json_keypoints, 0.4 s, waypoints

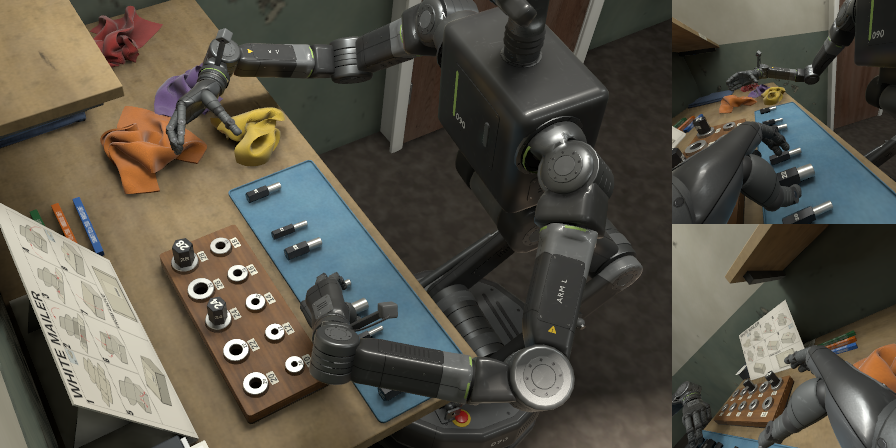R 521 -256 146, -5 97 -23, 99 9 14, 96, tips 15 -12 123, 21 106 124, 4 106 125, -13 107 122, -28 104 102. L 396 159 66, -48 -29 -83, -13 96 -26, 51, tips 15 -13 124, 24 -80 125, 6 -80 126, -10 -40 66, -22 -39 59. Base. Camera 752 881 1227, -27 -59 -76, -92 38 3
{"right": {"points": [527.7, -372.9, 173.4, 464.1, -261.2, 138.2, 578.5, -251.1, 154.4], "thumb": [15.0, -12.0, 123.1], "index": [21.1, 105.7, 124.2], "middle": [4.0, 106.3, 125.3], "ring": [-12.5, 106.7, 121.6], "little": [-28.2, 104.4, 102.2]}, "left": {"points": [453.8, 193.7, 165.0, 391.6, 192.9, 56.4, 401.1, 124.5, 75.0], "thumb": [15.1, -13.4, 124.3], "index": [23.7, -79.8, 125.4], "middle": [6.0, -79.9, 125.7], "ring": [-10.2, -39.9, 66.1], "little": [-21.7, -39.4, 59.2]}, "base": [0.0, 0.0, 0.000]}

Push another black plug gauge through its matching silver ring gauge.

{"right": {"points": [527.4, -372.8, 173.6, 463.8, -261.1, 138.4, 578.2, -251.1, 154.7]}, "left": {"points": [456.1, 187.5, 144.0, 394.5, 181.9, 36.9, 402.0, 124.2, 52.5], "thumb": [15.1, -18.4, 124.3], "index": [23.7, -74.8, 125.4], "middle": [6.0, -73.0, 125.7], "ring": [-10.3, -40.1, 65.6], "little": [-21.0, -39.5, 58.7]}, "base": [0.0, -0.1, 0.000]}
